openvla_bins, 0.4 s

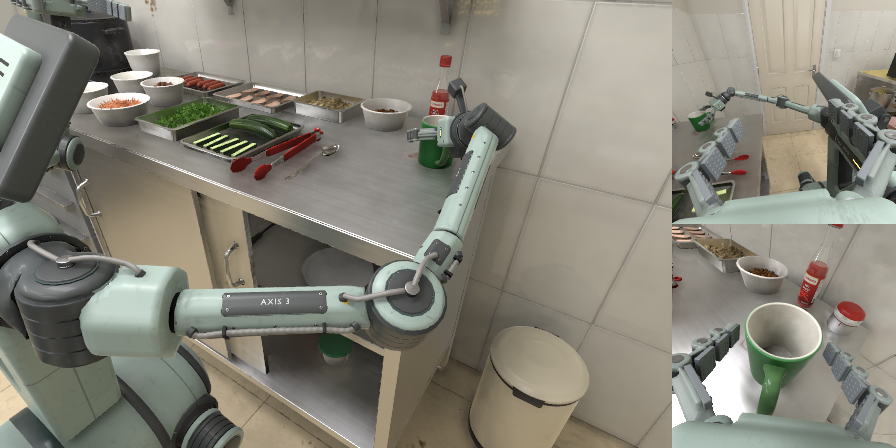R 225 -191 861, -7 -16 98, 100 -3 6, 115. L -394 -341 627, 75 42 -51, -64 27 -72, 116. Camera 1273, 1 -83 -55

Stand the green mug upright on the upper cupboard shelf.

128 128 128 128 128 128 143 128 128 128 128 128 128 255
